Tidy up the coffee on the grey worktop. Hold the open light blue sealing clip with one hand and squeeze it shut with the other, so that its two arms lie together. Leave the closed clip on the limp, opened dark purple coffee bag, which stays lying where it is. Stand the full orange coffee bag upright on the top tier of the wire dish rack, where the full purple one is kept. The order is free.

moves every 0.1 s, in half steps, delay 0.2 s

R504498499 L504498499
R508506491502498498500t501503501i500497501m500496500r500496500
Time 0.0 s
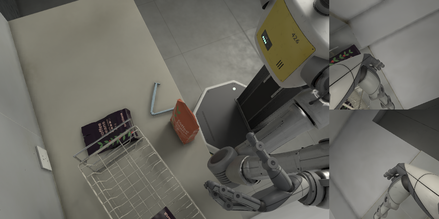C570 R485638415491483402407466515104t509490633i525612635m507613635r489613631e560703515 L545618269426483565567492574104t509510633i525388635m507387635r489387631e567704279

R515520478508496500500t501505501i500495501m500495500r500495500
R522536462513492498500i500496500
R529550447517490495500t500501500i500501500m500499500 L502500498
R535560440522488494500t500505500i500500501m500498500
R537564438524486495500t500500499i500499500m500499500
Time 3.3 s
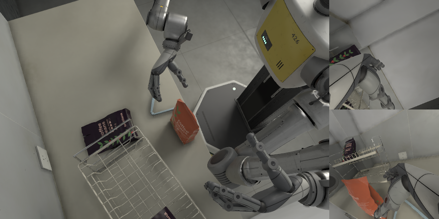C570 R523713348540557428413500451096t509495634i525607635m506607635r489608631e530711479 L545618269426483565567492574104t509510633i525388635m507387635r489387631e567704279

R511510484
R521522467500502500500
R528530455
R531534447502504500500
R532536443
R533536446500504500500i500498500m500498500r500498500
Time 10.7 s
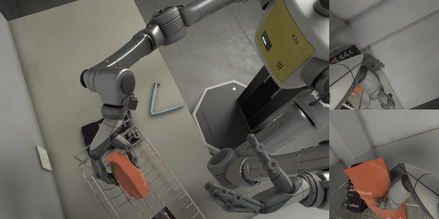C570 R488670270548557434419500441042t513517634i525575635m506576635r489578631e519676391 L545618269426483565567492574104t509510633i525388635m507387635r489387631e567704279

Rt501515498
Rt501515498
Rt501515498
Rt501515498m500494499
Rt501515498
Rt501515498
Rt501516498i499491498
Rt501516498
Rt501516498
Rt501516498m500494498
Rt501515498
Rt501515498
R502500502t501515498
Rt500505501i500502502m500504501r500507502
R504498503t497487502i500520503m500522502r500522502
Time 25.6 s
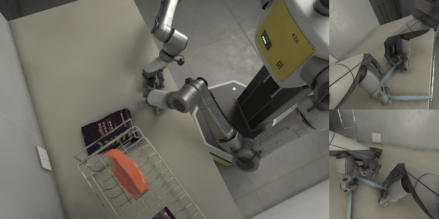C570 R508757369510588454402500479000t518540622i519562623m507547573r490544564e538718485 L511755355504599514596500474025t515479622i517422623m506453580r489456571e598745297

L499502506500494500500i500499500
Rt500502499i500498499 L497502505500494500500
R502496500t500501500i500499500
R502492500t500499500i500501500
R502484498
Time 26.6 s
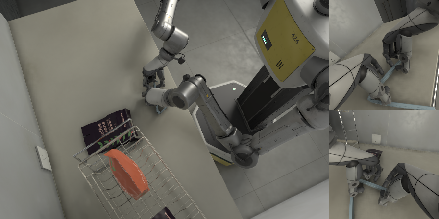C570 R508754369510588454402500479001t518538622i519563624m507548572r490544564e537716485 L509756357503599514598500479023t515476623i517423624m506453580r489456571e598746300

Rt498489500i499511500m500498504r500499505 Lt500499500i500501500e494492491
Rt499490500i499509500m500500505r500499504 Lt500499500
Rm500501504r500500503 L502498498
R502498498
Rm500500502 L502494498t500502500i500498500
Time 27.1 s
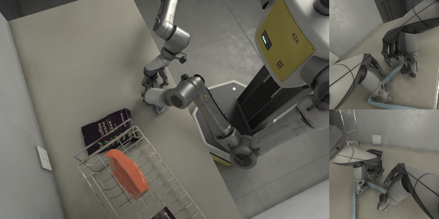C570 R509753369510588454402500479021t515525622i517577624m507546578r490543570e537716485 L508756357503599513598500479016t516472622i518427624m506453580r489456571e596745299

L502480498t499506500i499495500
L502464498t499509500i499492500
L502460500
L502468500
L502482498
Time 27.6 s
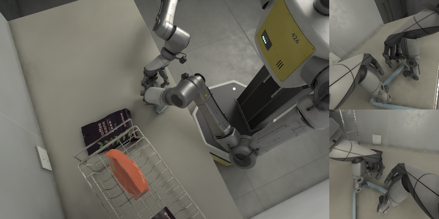C570 R509753369510588454402500479023t515523622i517578624m507547580r490543571e537716485 L508753357503599514598500479023t515476622i517422624m506453580r489456571e595744299

L502492498
hold
hold
R500496502502506500500t500503500i500496500 L509496496506498499500t499503502i499497502
R497494504502512500500t501505500i501495500 L516494493513498498500t498506505i499494505
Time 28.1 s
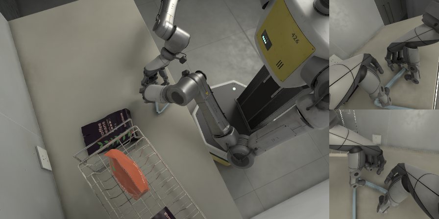C570 R509753369510588454402500479023t515523622i517578624m507547580r490543571e537716485 L508748357503599514598500479029t515480622i517418624m506453580r489456571e593742299

R497494504500514500500 L522494490519498498500t498509507i500492507
R500494502500512500500t500502500 L527492489523496497500t498507505
R500496502500508500500t500505499i500495498m500500498r500500498 L527492489524496495500t499502502i500498502
Rt500501500i500499500m500501500r500500501 L525494489519498496500
L518496491515498497500
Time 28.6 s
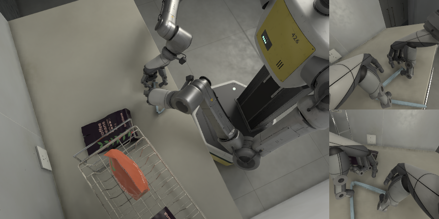C570 R508752370505588453401500489015t516528622i518573623m507547580r490543571e538718484 L513747355505595531598501482042t512489630i516410631m506453580r489456571e600746298

Rm500500501 L513496495511498498500
L509498498506500499500
hold
L502498498
hold
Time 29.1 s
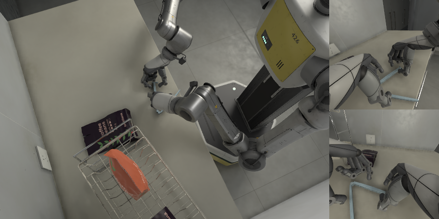C570 R508752370505588453401500489015t516529622i518572624m507547580r490543572e538718484 L516746355506592539599501483041t513488629i516410631m506453580r489456571e604748297

R502500498 L502500498t499502502i500498502
R502508498 L501506496500498500500t499505505i500495505
R500516498500498500500 L501512496500496500500t498507504i500492504
R500518500500496500500 Lt499506502i501493502
R500516500 L502502498t499504500
R500510500 Li500499500
hold
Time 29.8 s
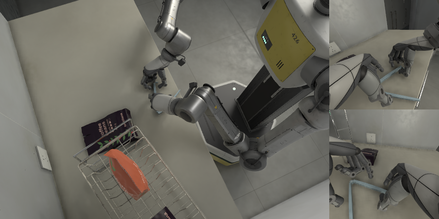C570 R508755370506588453401501488015t516529622i518572624m507547580r490543572e539718484 L516748354506592539599500485052t511495634i516402636m506453580r489456571e606749298

hold
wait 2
R502500498
hold
hold
R502500500
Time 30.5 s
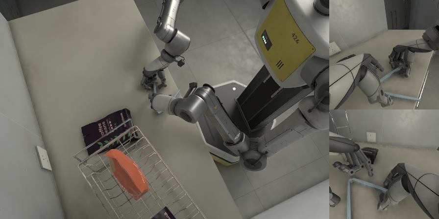C570 R507757370506588453401500487015t516529622i518572624m507547580r490543572e539719484 L516748354506592539599500485055t511497634i516401635m506453580r489456571e606749298

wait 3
R502500498t501503500i500497500 L502510502
Rt501505500i500495500 L501522506
L501526506
R502502498t500504500i500495500 L503522505
Rt501504500i501495500 L504512503
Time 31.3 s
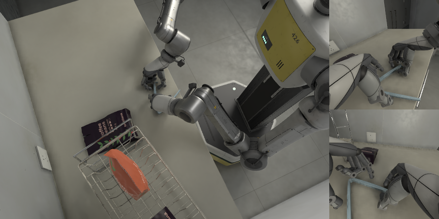C570 R507757370506588453401500487009t517533622i518569623m507547580r490543572e539719484 L516752355506592539599500485055t511497634i516401635m506453580r489456571e607750299

Rt501504500 L502504500500498500500t500498500i500501500
Rt501504500i501496500 L502502502500496500500t500496500i500502500
Rt501504501i500496501 L502502502500494500500t500491501i500507501m500500498r500500498
Ri500496501 L501502504500494500500t501485501i501512501m500500496r500500497
Rt501504500i500496500 L501502504500494500500t501486500r500500497
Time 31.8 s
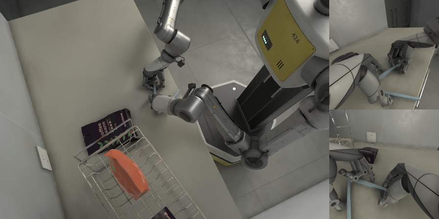C570 R507757370506588453401500487001t518538622i519563623m507547580r490543572e539719484 L516754356505592539599500486054t511497633i516402636m506453580r489456571e608750299

Rt500502499i500497498r500500499 L501504504502494502500t501485500i501509500m501500497r500500497
Rt500506497i501494496m500500497r500500497 L501504506502494502500t501486498i501509499m501500497r500500497
Rt501509496i502491495 L501506506500494502500t500488498i500507499m500500497r500500497e504502503
Rt500508497i501492496m500500496r500500497 L499508506500494502500t500491498m500500497r500499497e501500494
Rt500505499i500495498m500500497r500500497 L497510504502492502500t500494498m500500497r500499497e503500496
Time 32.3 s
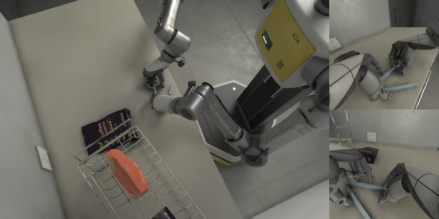C570 R508757370506588453401500487000t518540621i520560623m507547578r490543569e539719484 L516754357504592539600499492030t513482633i517419636m507453574r489456566e608751302

Rt500504499i500497499m500500497r500500497 L497510504502492500500t499497499m500500497r500499497
Rt500503500i500499500m500500497r500500497 L497512505500494500500t499497499m500500497r500499497e502500502
Rt500503499m500500497r500500497 L497514505500494500500t499499500m500499497e499498496
Rt500503499m500500497r500501497 L497516505500494500500t499498500r500499498
Rt500504499i501497499m500501498 L497516505500494498500t499498500r500499499
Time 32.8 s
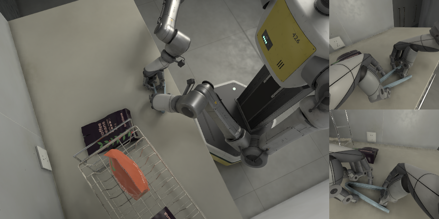C570 R508757370506588453401500487000t518540622i519560623m507547573r490543565e539719484 L514754357500592539600501498024t514478631i517424635m507453570r489455561e608751301

L494516507500494498500t499497500m500499499e501502504
Rt500503499m500501499r499501499 L494516507500494500500t499497500e501500496
L494516507500492500500t499496500e504502501
Lt499496500
L497516505500496502500t499496500
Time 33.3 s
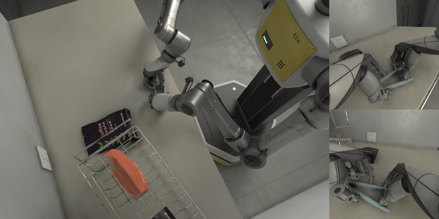C570 R508757370506588453401500487000t518540622i520560623m507548571r489545562e539719484 L513754358499592539600500503026t514480631i518426634m507451567r489454560e607750300

Rt500502499 Lt499495500
R500496500t500501500i500499500 Lt499495500
R500492500t500499500i500501500 L499518506502498500500t499495500
R500486500 Lt499495500
R500482500t500499500i500501500 Lt499494500
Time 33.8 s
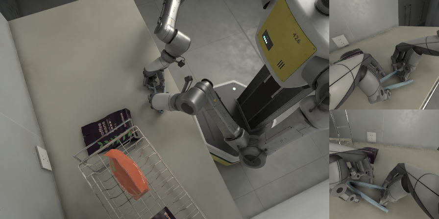C570 R508756370506588453401500487000t518540622i520561624m507548570r489545562e539719484 L513754358498592539600500506027t514481631i518426634m507451567r489454560e606750301

R500484502t500499500i500501500 L496518507t499494500
R502488502t500497500i500503500 L493518507t499495500
R506492501t499493500i499507500m500499503r500499503 L491518506t499494500
R508496500t498490500i498510500m500499506r500499505 L491518504t500493500
Rt498489500i498512500m500499507r500499506 Lt500492499
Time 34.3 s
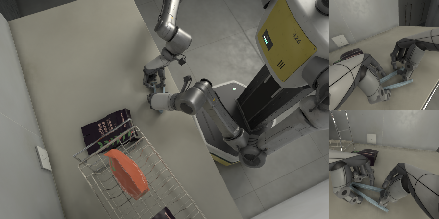C570 R508753370506588453401500487004t517536622i519565624m507548571r489545563e538717484 L512754358499592539600499506030t513484632i518426634m507451567r489454560e605749301

Rt498490500i498510500m500500506r501499505 Lt500491499
Rt499494500r501499504 Lt500490499
R500500502m499500502 L497518504t500491499
Lt500488499i500498501m500500501
R500500500 L502512502t501478496i501508498r500500501
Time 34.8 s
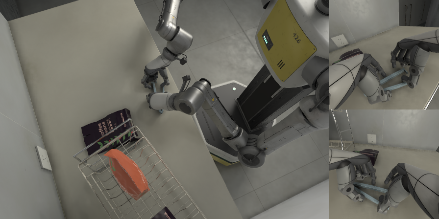C570 R509753370506588453401500487023t515523622i517578624m507547579r490543570e538718484 L511754358499592539600499506030t513484632i517426634m507451567r489454560e605749301

Rm500500501 L505508503t501475495i501511497
L509506504t500484496
L512504502t498493498i501509498
Lt498495498m500500499r500500499
Lt498495498
